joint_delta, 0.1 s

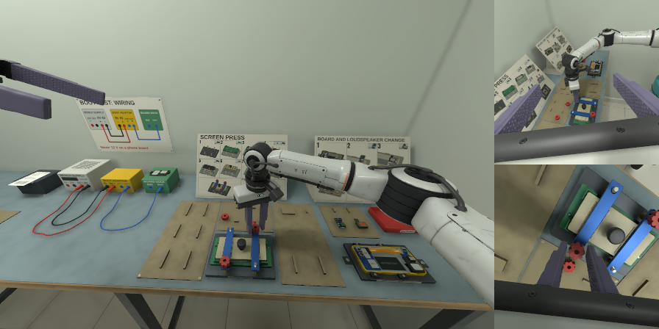R joints 87 20 -88 76 -93 91 -137, 532 -90 63, 0 0 -100, -22 98 0, 34. L joints 93 58 -46 78 -42 91 -37, 462 217 471, 12 -92 -38, -99 -14 3, 128. Torso joints 362. Base. Camera 160 -12 505, 87 -12 -48, -13 -99 0

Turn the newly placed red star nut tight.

R500499498499501499364495 B500500500
